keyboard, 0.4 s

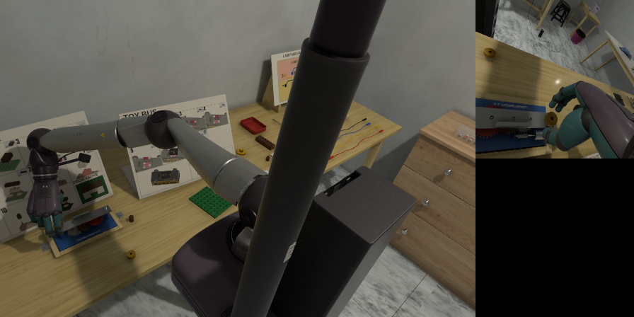R -404 787 613, 1 100 0, 26 -1 -97, 38, tips 15 20 124, 24 73 126, 7 73 125, -10 40 66, -22 39 60. Base. Camera 1621, 9 61 79, 99 -14 0

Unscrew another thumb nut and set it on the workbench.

> a1 f1 w1 x20 thumb 0 10 1 index 0 -9 0 middle 0 -11 1
